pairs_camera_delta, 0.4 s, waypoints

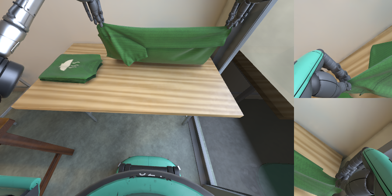R 385 -343 458, 2 44 90, 4 -90 44, 0, tips 15 40 125, 22 53 126, 6 54 126, -13 46 122, -27 49 109. L -226 -370 481, 1 43 90, -4 90 -43, 0, tips 16 -38 126, 22 -52 126, 9 -52 126, -13 -47 121, -28 -49 109. Base. Head 3 46. Camera 1261, -1 -58 -81

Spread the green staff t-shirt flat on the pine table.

R: position x=+0 y=+3 z=+1 thumb thumb_x=+6 thumb_y=+44 thumb_z=-26 index index_x=-3 index_y=-27 index_z=-14 middle middle_x=-1 middle_y=-14 middle_z=-8 ring ring_x=+0 ring_y=+0 ring_z=+0 little little_x=+0 little_y=+1 little_z=+0 | L: position x=+0 y=+4 z=+1 thumb thumb_x=+6 thumb_y=-47 thumb_z=-28 index index_x=-4 index_y=+27 index_z=-14 middle middle_x=-4 middle_y=+14 middle_z=-7 ring ring_x=+0 ring_y=+0 ring_z=+0 little little_x=+0 little_y=+0 little_z=+0 | base forward=+0 left=+0 turn_left=+0.0
